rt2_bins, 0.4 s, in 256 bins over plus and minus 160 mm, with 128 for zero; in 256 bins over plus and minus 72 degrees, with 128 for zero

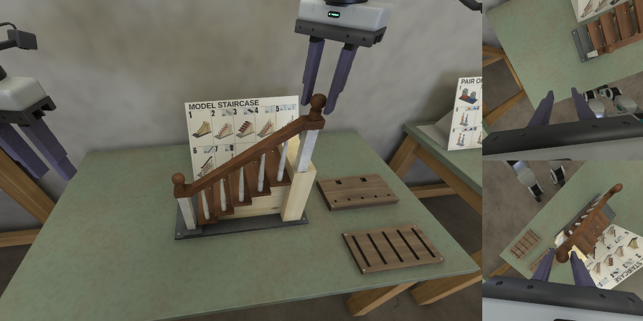R 563 -103 1148, 0 0 -100, 63 78 0, 40. L 389 379 1077, 0 0 -100, 1 -100 0, 45. Base. Head 6 43. Camera 152 9 1359, 73 8 -68, 11 -99 0

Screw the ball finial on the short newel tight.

0 128 128 128 128 129 209 175 128 128 128 128 128 128 165 128 128 128 128 128
